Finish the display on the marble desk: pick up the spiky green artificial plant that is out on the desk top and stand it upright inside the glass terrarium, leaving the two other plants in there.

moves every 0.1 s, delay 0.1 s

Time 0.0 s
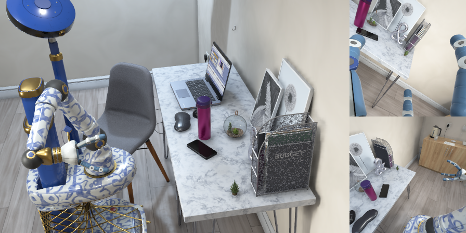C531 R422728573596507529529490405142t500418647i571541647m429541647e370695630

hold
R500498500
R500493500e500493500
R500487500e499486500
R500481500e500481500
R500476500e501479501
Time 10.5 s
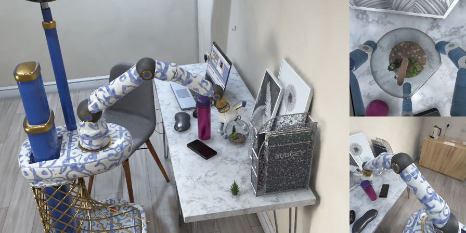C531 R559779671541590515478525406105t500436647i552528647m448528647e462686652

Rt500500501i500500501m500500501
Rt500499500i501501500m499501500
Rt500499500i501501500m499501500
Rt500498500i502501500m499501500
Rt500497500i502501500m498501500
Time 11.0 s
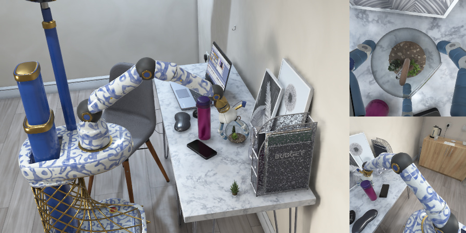C531 R559779671541590515478525406110t500434647i554530647m446530647e462686652

Rt500493500i507504500m492505500
Rt500490499i511507499m488508499
Ri510507499
hold
Rm499502500
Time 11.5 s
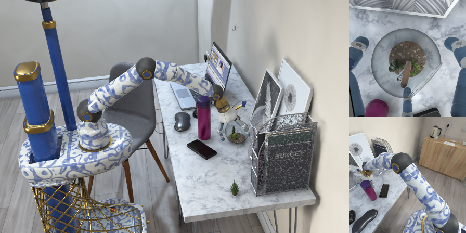C531 R559779671541590515478525406136t500423647i565537647m434538646e462686652

Ri501501500
hold
hold
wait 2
R496490498
R492479497501500499500
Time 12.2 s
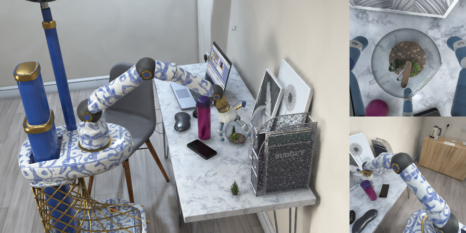C531 R558777671541590515479525406138t500423646i567538646m434539646e461685652

R489471496e484481492
R488467496
R488463494
R487463491
R487471477500499500500
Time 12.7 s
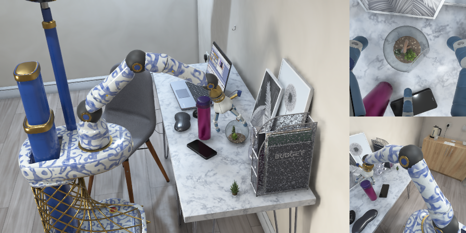C531 R552759667542590515479526406138t500423646i567538646m434539646e451674649

R487482463499498499500
R488490453498497498500
R489494450498497498500
R489498449499497498500
R490500449499497498500
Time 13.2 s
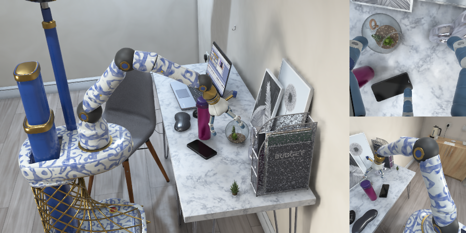C531 R546754643545588515485524404138t500423646i566538646m434539646e443669637

R490501448498498499500e491503473
R491502449498498499500
R492503448499498498500
R492504448499498498500
R492505448498498498500
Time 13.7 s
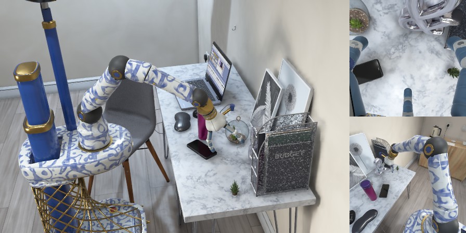C531 R542755614547587515490522403138t500423646i566538646m434539646e439672623

R492506449498498498500
R493506449498498498500
R494507449498497498500
R494509452498497498500
R494510455498498498500
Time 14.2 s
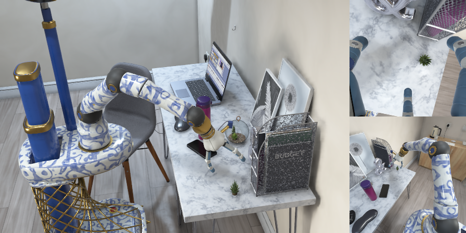C531 R540758587550586514496519402138t500423646i566538646m434539646e438680609

R495509460497498498500
R497508468
R498505482499499499500
R499502495499500499500
hold
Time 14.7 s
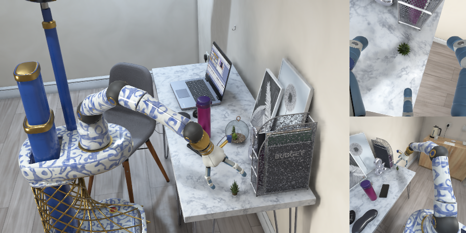C531 R538762573551585513498516401138t500423646i566538646m434539646e438686603

hold
Rt500501501
Rt500517506i494498503m505497503
Rt500547509i475488509m524485509
Rt500572502i458480510m540476510
Rt500585481i456479506m542475506
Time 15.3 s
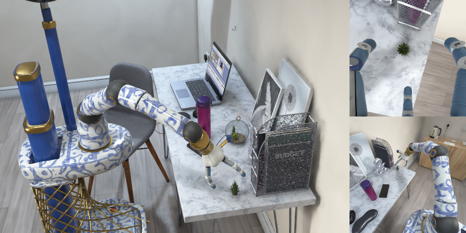C531 R539762573552585513498516401097t500455655i553532653m446531653e438686603

Rt500565474i471486501m527484501
Ri487494499m512493499
Rt500511491i491495498m508495499
Rt500503497m506496499
Rt500491506m493504500
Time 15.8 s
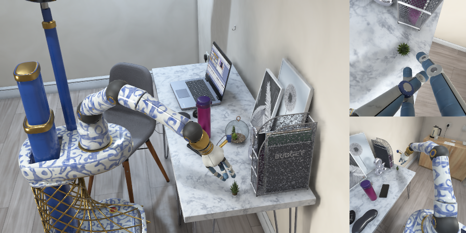C531 R539762573552585513498516401035t500533631i516514656m481510656e438686603

Rt500489508m493505500
Rt500489507m493505500
Rt500488506m493505499
Rt500488506m493504499
Rt500488505m493504499
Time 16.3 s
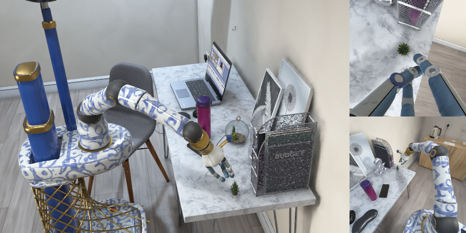C531 R539762573552585513498516401028t500517640i513513655m474515655e438686603

Rt500488505m493504498
Rt500488504m493504498
Rt500488504m493504498
Rt500488503m493504498
Rt500488503m493504497
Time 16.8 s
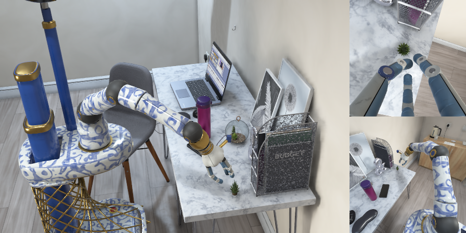C531 R539762573552585513498516401026t500498648i513513655m464521653e438686603

Rt500488502m496502497
Rt500488502m500500498
Rt500488501m503498498
Rt500487500m505497498
Rt500487499m505497498
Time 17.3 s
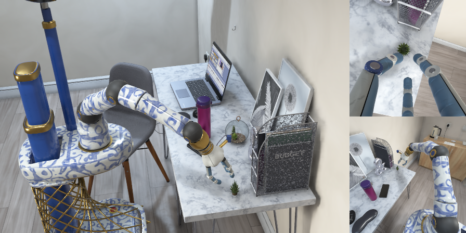C531 R539762573552585513498516401040t500478651i513513655m462522649e438686603

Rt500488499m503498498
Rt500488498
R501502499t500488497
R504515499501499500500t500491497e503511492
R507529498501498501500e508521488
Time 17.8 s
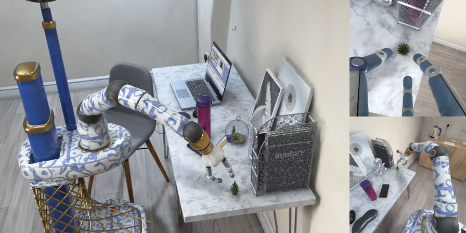C531 R539763573552585513498516401050t500459648i513513655m466520647e439688602

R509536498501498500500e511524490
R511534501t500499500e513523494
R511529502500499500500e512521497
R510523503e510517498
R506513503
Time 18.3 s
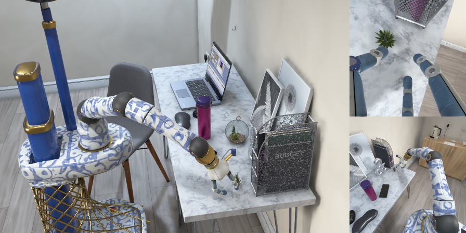C531 R544780573550585516501517402052t500455647i513513655m466520647e446700599

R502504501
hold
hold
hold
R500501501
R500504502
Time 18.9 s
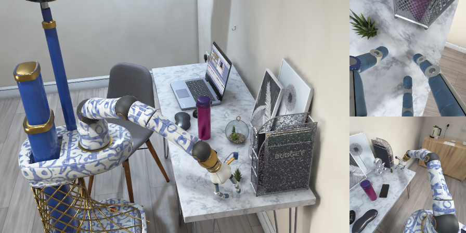C531 R545782573551585515501517401052t500455647i513513655m466520647e446701598

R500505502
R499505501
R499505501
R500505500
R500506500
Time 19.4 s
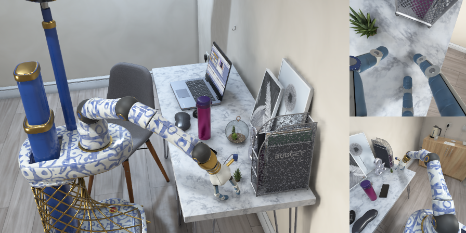C531 R545785574551585515501517401052t500455647i513513655m467519646e446702598

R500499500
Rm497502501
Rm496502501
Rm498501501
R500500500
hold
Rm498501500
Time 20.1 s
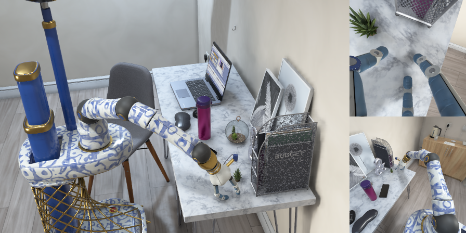C531 R545785574551585515501517401052t500455647i513513655m466520647e446701598

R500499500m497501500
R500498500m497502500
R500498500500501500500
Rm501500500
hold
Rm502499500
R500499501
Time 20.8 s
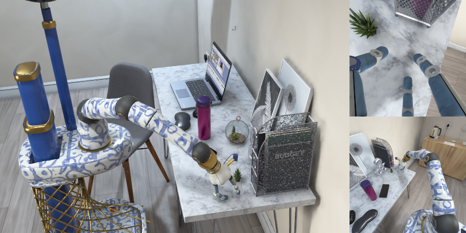C531 R545784574551585515500517401053t500455647i513513655m465520647e446701598

R498489509
R495478518499499500500
R495473525
R498476528
R501481529500500500500
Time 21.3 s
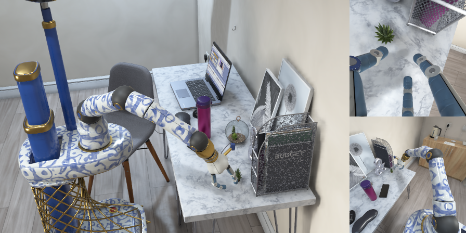C531 R543774584551585514501516401053t500455647i513513655m466520647e443689604

R503485527
R503491517
hold
hold
hold
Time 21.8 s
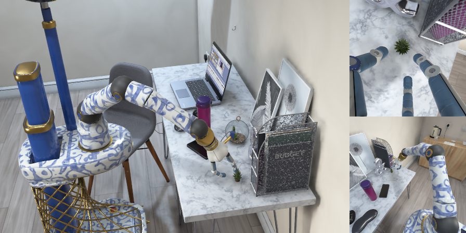C531 R544770592551585514501516401053t500455647i513513655m466520647e442685608

R505510501500499500500
R510520503500498500500
R512523504
R511521504500499500500
R508517502
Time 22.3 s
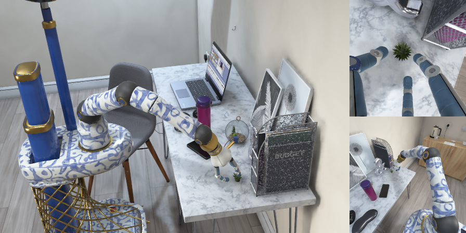C531 R548779593550585516503516401053t500455647i513513655m466520647e448692607

R505513502
R502509503
R501508502
hold
hold
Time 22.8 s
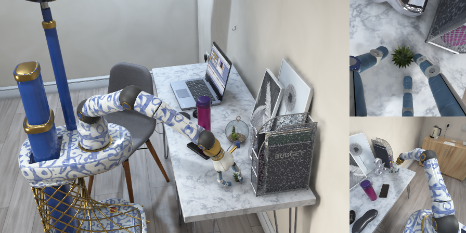C531 R550785594550585516503516401053t500455647i513513655m466520647e450695607

R500499501
hold
R500500500
hold
Rt500505501
hold
Rt500505501
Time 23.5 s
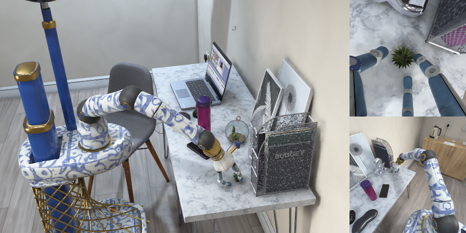C531 R550784594550585516503516401051t500458647i513513655m466520647e450695607

Rt500506500
Rt500507500
Rt500507500
Rt500507500
Rt500507499
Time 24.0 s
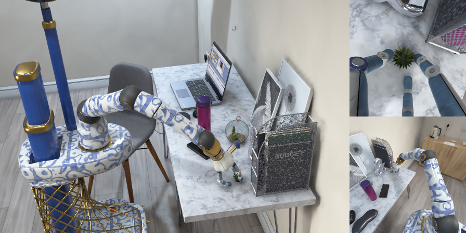C531 R550784594550585516503516401045t500467648i513513655m466520647e450695607

Rt500508499
Rt500506499i498497500
Rt500504499i497495499
Rt500502500i495494499
hold
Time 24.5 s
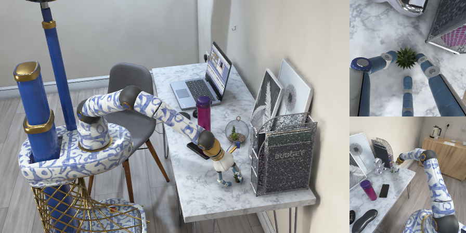C531 R550784594550585515503516401044t500471648i515516656m466520647e450695607

R500497500
R500492500
R500489503500497499500
R500489509500492497500
R500490514500487496500
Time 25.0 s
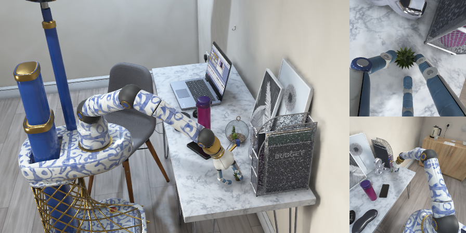C531 R550780596551584518509516402044t500470649i513515656m466520647e448693606

R501491519500485495500
R501492521500484495500
R501493523501484494500
R500494525501484494500e494506489
R500494526501484495500e495507490
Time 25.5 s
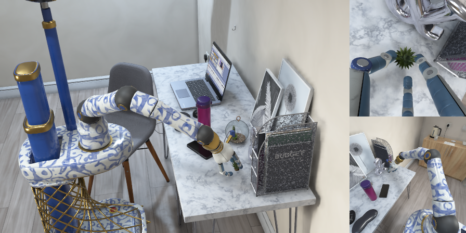C531 R550776607552579532535514407044t500470649i513515656m466520647e445694602

R501493527501484495500
R501494528501483494500
R501495529502483494500
R501496529502484494500
R501497529502484494500
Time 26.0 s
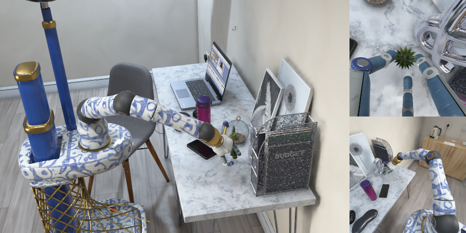C531 R550773622548573548563509423044t500470649i513515656m466520647e445698599

R502497528502484495500
R502497527503484495500
R502497528503484494500
R502498527503484494500
R503500525503484495500
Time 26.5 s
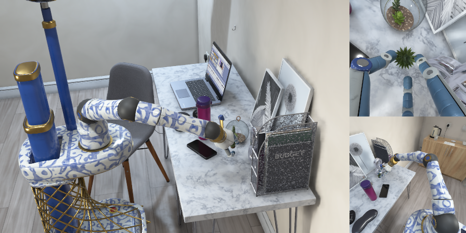C531 R550771640537566565585503448044t500470649i513515656m466520647e450705599

R503500519503488496500
hold
R500499502
hold
hold
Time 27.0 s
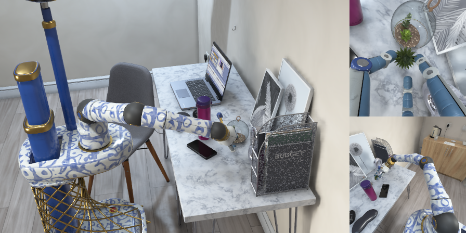C531 R551771645532563571590501457044t500470649i513515656m466520647e453709600

R502502507501502502500
R504505514502505504500
R505507517503506504500
R505506515503506504500
R505505513502504503500
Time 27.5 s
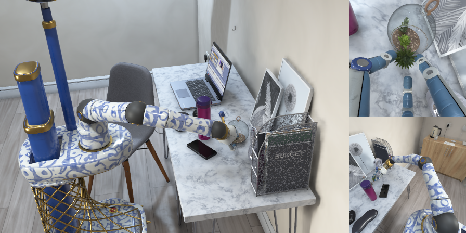C531 R553774652534562571586510450044t500470649i513515656m466520647e455709603

R504505512502503502500
R504505509502502501500
R503503507
R502501504501500500500
hold
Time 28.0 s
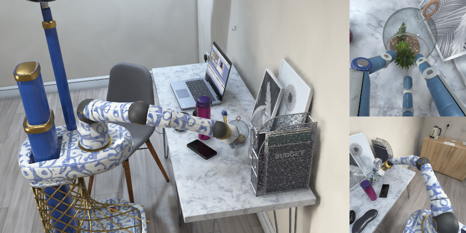C531 R554775656534561571585512449044t500470649i513515656m466520647e457711604

R500500500
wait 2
R500503502502501499500
R500506503504501497500
R501506504506501496500
R503504504507500496500
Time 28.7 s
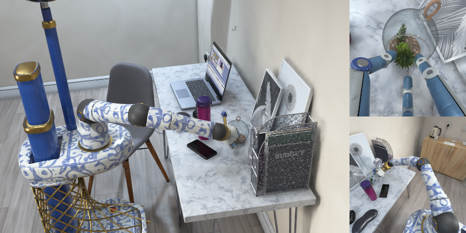C531 R555777657537557574585512448044t500470649i513515656m466520647e456715602

R503503504507500497500
R503503504506500497500
R503502504505500497500
R503502503505500498500
R501501502
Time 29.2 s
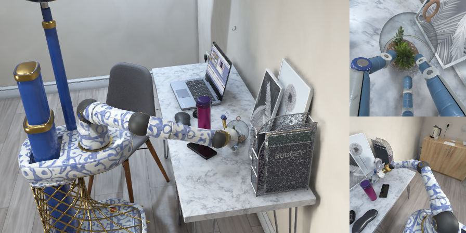C531 R556778659539546579586513450044t500470649i513515656m466520647e456723600

R500501501501501499500
hold
R500500500500500500500
hold
hold
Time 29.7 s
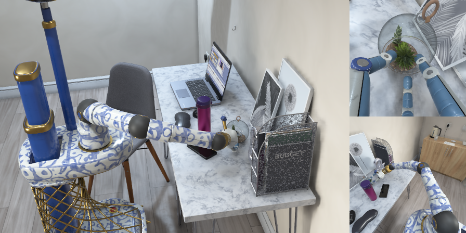C531 R557779659540544580585514450044t500470649i513515656m466520647e456723600

hold
hold
R500499500495499502500
R500498500490499504500
R500497500487499505500
R500498499487500505500
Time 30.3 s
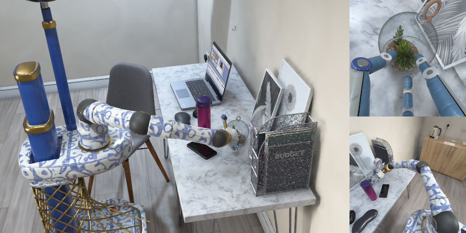C531 R557779659538553576585512449044t500470649i513515656m466520647e458716604

R500498499488500504500
R501499500489500504500
R502501500490500504500
R502501500491500504500
hold
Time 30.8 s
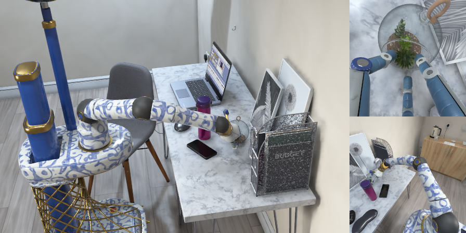C531 R557779659533570563585507448044t500470649i513515656m466520647e461707612

R500500501498500501500
hold
hold
Rt500495500i499500500
Rt500496499i499500500
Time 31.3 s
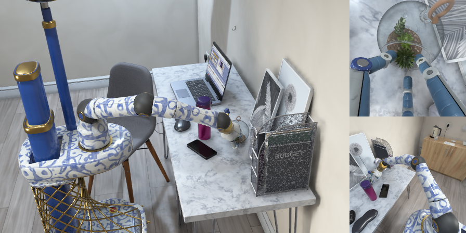C531 R557779659532573561585507447044t500470649i513515656m466520647e461707613

Ri499500500
Rt500496499
Rt500495499
Rt500493500i501500500
Rt500489501i501501500
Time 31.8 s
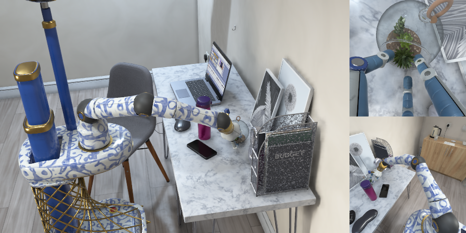C531 R557779659532573561585507447046t500466647i512514656m466520647e461707613

hold
hold
R499498500
R499497500
R500497500
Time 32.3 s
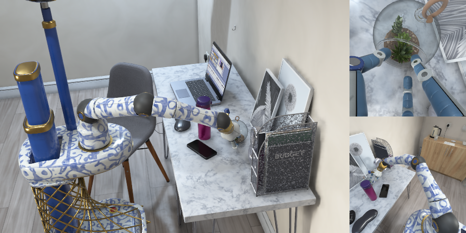C531 R557779659532573561585507447046t500460647i509509655m466520647e461706613

hold
hold
hold
R500497499e499501498
R500496499e498500498
R500497500e499500499
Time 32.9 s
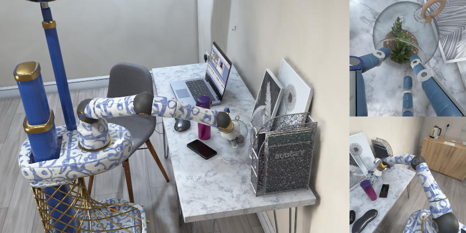C531 R557778659532573561585507447046t500459647i509509655m466520647e461706613

hold
hold
hold
Rt500509499i502504501
Rt500510498
Rt500510498
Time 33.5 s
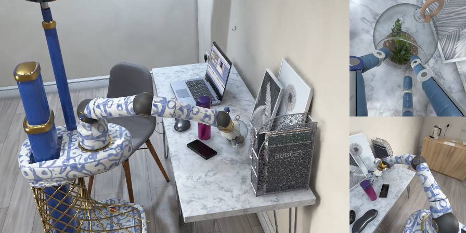C531 R557777659532573561585507447044t500463647i509511655m466520647e461706613

hold
Rt500499501
Rt500497501
Rt500497501i500501500
hold
Rt500499500
Rt500499500
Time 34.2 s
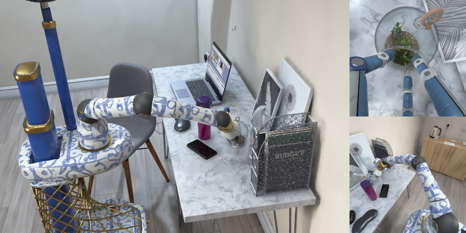C531 R557777659532573561585507447044t500466646i509513655m466520647e461706613

Rt500498500
hold
R499499499
R498498496
R496497492
R493496488
R493496488t500501500
R497497493
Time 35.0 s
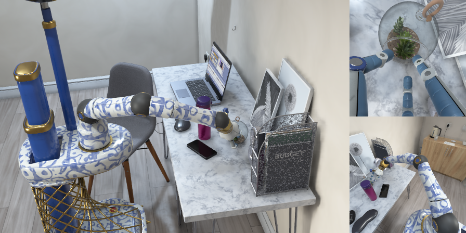C531 R555776655532573561585507447045t500465646i510513655m466520647e458705610

hold
hold
R495491491
R490482484500502501500
R491478490500510504500
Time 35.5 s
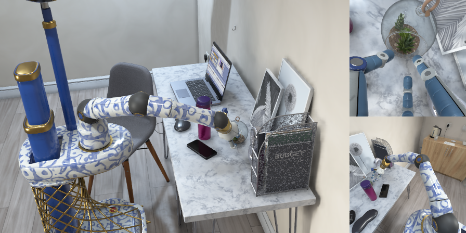C531 R552772650532573560584507446044t500466646i510513655m466520647e455701608

R495478503499518508500
R497478511499522510500
R498478514499524510500
R499479515499525510500
R499480517499524510500
